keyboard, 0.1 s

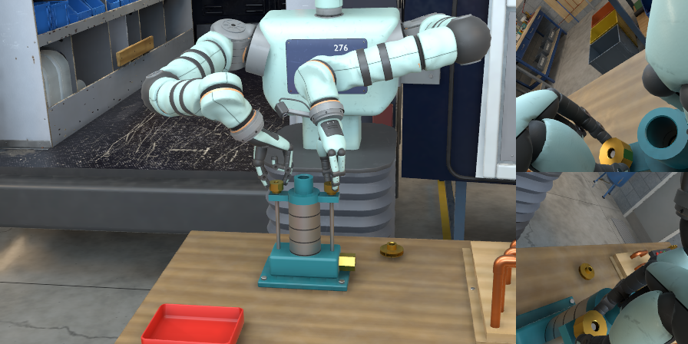R 12 479 1351, 0 100 0, 96 0 28, 12, tips 13 23 104, 13 57 105, 6 38 53. L 116 478 1330, 0 100 0, -28 0 96, 13, tips 13 -22 104, 14 -56 105, 6 -38 53. Base. Camera 673, -1 32 95, 100 4 0

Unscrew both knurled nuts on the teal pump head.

R> e10 x12 thumb 2 -5 1 index -1 7 1 L> w1 e10 x3 thumb -1 7 1 index 0 -6 1
